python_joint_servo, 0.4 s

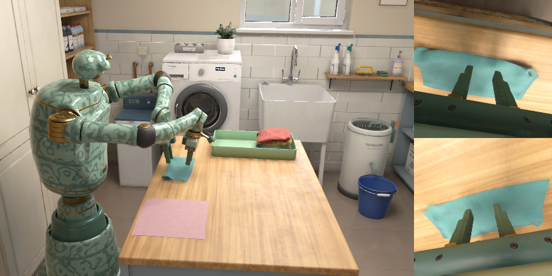R joints 95 2 -83 57 131 -120 -79, 552 1 48, -17 1 -98, -8 -100 0, 36. L joints 117 14 -112 108 112 -80 110, 460 16 47, 17 -2 -98, 10 100 -1, 36. Torso joints 260. Base. Camera 703 -1603 778, -4 93 -36, 100 5 1
right.servo_j([1.655, 0.029, -1.455, 1.001, 2.284, -2.091, -1.376])
right.gripper.move(0.036)
left.servo_j([2.043, 0.240, -1.954, 1.876, 1.959, -1.392, 1.917])
left.gripper.move(0.036)
torso.move(0.260)
base.move(0.000, 0.000, 0.000)

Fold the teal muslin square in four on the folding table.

right.servo_j([1.646, 0.030, -1.455, 1.006, 2.269, -2.080, -1.378])
left.servo_j([2.036, 0.235, -1.959, 1.871, 1.950, -1.387, 1.925])
